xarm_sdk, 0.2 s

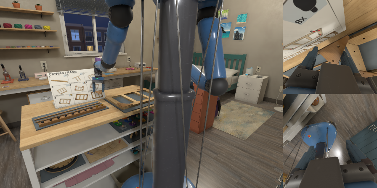R 235 -205 115, 0 0 -100, 0 -100 0, 94. L 582 446 89, -18 5 -98, -19 -98 -1, 71. Base. Camera -722 209 472, 94 -11 -31, -11 -99 -1
right.set_servo_cartesian([235.2, -205.2, 114.6, 179.9, 0.1, -0.2])
right.set_gripper_position(846)
left.set_servo_cartesian([582.2, 445.7, 88.6, -179.3, 10.6, -10.8])
left.set_gripper_position(641)
base.move(0.0, 0.0, 0.0)

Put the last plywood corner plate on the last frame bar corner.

right.set_servo_cartesian([234.9, -205.1, 114.7, 180.0, 0.1, -0.3])
left.set_servo_cartesian([599.6, 433.4, 89.5, -179.1, 10.8, -14.4])
left.set_gripper_position(554)
base.move(0.1, -0.1, 0.0)
